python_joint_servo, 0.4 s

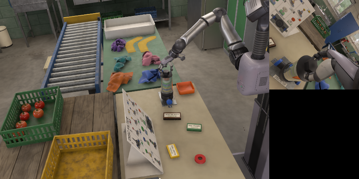R joints 168 41 -1 115 -75 -28 41, 492 -274 216, -1 -1 -100, 100 -4 -1, 46, tips 12 10 105, 20 68 106, 5 69 105, -9 34 55. Torso joints 772. Base. Camera 750 1170 1093, -2 -83 -56, -99 10 -10
arm.servo_j([2.933, 0.712, -0.009, 2.010, -1.316, -0.485, 0.720])
arm.gripper.move(0.046)
arm.move_thumb(0.012, 0.010, 0.105)
arm.move_index(0.020, 0.068, 0.106)
arm.move_middle(0.005, 0.069, 0.105)
arm.move_ring(-0.009, 0.034, 0.055)
torso.move(0.772)
base.move(0.000, 0.000, 0.000)

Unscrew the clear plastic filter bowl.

arm.servo_j([2.765, 0.175, -0.012, 1.939, -1.140, -0.739, 1.783])
arm.gripper.move(0.045)
arm.move_middle(0.005, 0.068, 0.105)
